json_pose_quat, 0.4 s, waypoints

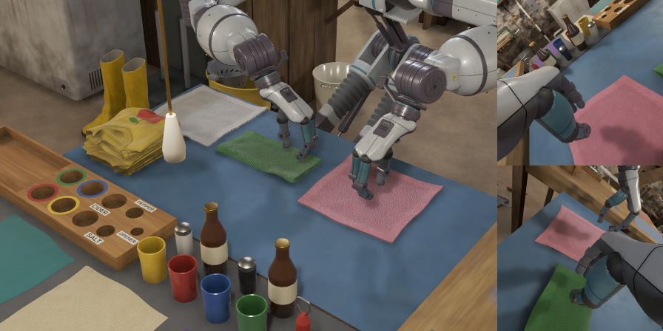R 665 390 864, 0 0 -100, -11 99 0, 36, tips 22 28 153, 29 84 155, 6 84 155. L 668 652 888, -3 0 -100, -100 -6 3, 35, tips 22 -28 154, 30 -84 155, 6 -84 155. Base. Camera 1669 1528 1805, -50 -67 -55, -79 62 -3
{"right": {"position": [0.665, 0.390, 0.864], "rotation": [0.001, 0.057, -0.998, -0.001], "gripper": 0.036, "thumb": [0.022, 0.028, 0.153], "index": [0.029, 0.084, 0.155], "middle": [0.006, 0.084, 0.155]}, "left": {"position": [0.668, 0.652, 0.888], "rotation": [0.010, 0.729, -0.684, -0.008], "gripper": 0.035, "thumb": [0.022, -0.028, 0.154], "index": [0.030, -0.084, 0.155], "middle": [0.006, -0.084, 0.155]}, "base": [0.000, 0.000, 0.000]}

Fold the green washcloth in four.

{"right": {"position": [0.664, 0.402, 0.858], "rotation": [0.001, 0.094, -0.996, -0.001], "gripper": 0.023, "thumb": [0.022, 0.038, 0.153], "index": [0.029, 0.077, 0.154], "middle": [0.006, 0.080, 0.154]}, "left": {"position": [0.670, 0.664, 0.888], "rotation": [0.009, 0.727, -0.686, -0.008], "gripper": 0.025, "thumb": [0.022, -0.034, 0.154], "index": [0.030, -0.081, 0.155], "middle": [0.006, -0.082, 0.154]}}
